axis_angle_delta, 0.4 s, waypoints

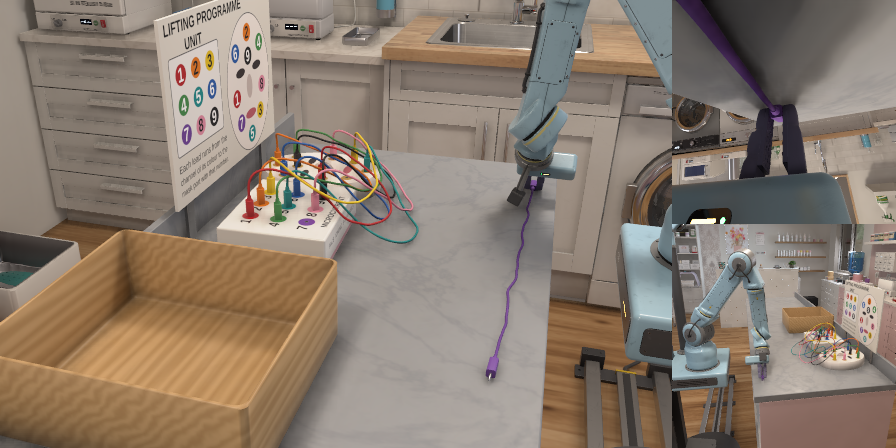R 350 -196 15, 0 -58 -82, 100 -2 1, 11. Base. Camera 341 1142 554, 26 -86 -44, -96 -29 0

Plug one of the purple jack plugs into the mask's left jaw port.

position: 0.2 0.3 0.8; rotation: 0.21 -0.04 0.98 1.3; gripper: 0.0
